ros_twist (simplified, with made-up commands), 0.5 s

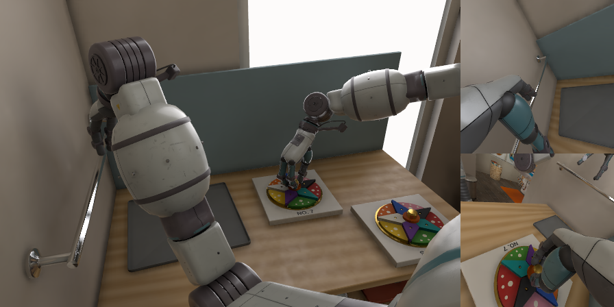R 587 -433 71, -1 1 -100, 20 98 0, 19, tips 21 37 153, 33 74 154, 9 78 154. L 722 70 361, 0 0 -100, -100 0 0, 119, tips 21 14 152, 30 -130 154, 6 -130 154. Base. Camera 104 377 723, 60 -63 -50, -74 -67 -5

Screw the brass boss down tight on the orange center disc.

right_twist: {linear: {x: -0.001, y: 0.002, z: -0.001}, angular: {x: -0.01, y: -0.01, z: -1.12}}
right_gripper: {position: 0.003}
right_thumb: {thumb_x: 0.001, thumb_y: 0.002, thumb_z: 0.000}
right_index: {index_x: 0.000, index_y: -0.002, index_z: 0.000}
right_middle: {middle_x: -0.002, middle_y: -0.006, middle_z: 0.000}
left_twist: {linear: {x: 0.000, y: 0.000, z: 0.000}, angular: {x: 0.00, y: 0.00, z: 0.00}}
left_gripper: {position: 0.119}
left_thumb: {thumb_x: 0.000, thumb_y: 0.000, thumb_z: 0.000}
left_index: {index_x: 0.000, index_y: 0.000, index_z: 0.000}
left_middle: {middle_x: 0.000, middle_y: 0.000, middle_z: 0.000}
cmd_vel: {linear: {x: 0.000, y: 0.000}, angular: {z: 0.000}}
